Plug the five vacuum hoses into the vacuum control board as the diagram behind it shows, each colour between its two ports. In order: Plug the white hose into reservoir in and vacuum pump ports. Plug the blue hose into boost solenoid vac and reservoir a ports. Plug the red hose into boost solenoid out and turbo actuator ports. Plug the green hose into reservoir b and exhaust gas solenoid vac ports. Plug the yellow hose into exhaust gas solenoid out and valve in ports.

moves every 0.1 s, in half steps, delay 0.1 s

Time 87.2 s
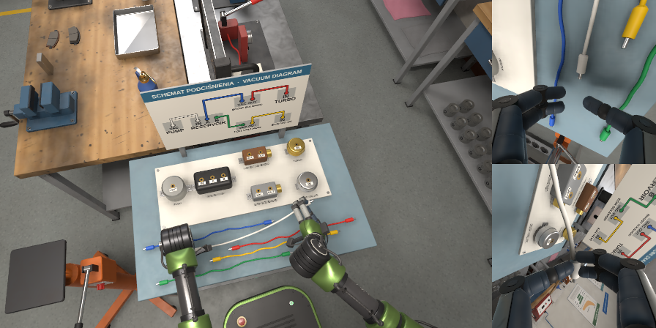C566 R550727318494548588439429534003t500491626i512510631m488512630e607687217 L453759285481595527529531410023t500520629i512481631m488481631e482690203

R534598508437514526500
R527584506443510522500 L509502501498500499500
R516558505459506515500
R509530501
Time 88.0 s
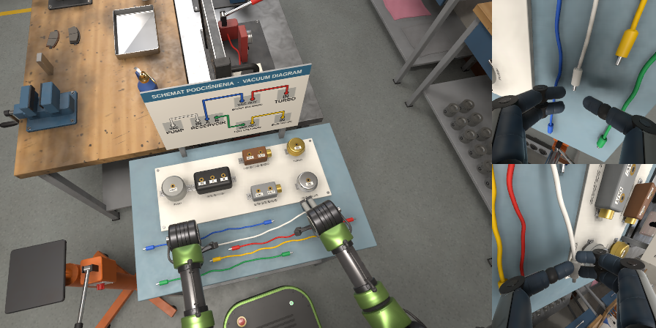C566 R557749319490580559455443569003t500491626i512510631m488512631e594689222 L457760286482595525530529409023t500520629i512481631m488481631e482690205

hold
hold
R498500499
R498500499
hold
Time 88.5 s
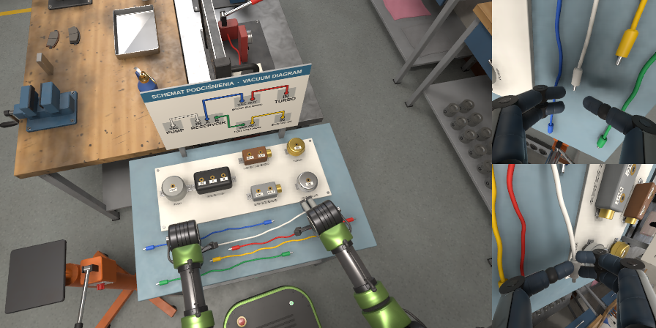C566 R557749319490580559455444569003t500491626i512510631m488512631e594689222 L457760286482595525530529409023t500520629i512481631m488481631e482690205

hold
hold
hold
hold
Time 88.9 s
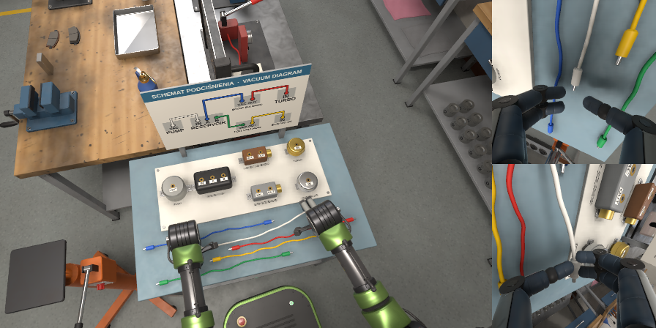C566 R557749319490580559455444569003t500491626i512510631m488512631e594689222 L457760286482595525530529409023t500520629i512481631m488481631e482690205

hold
hold
hold
hold
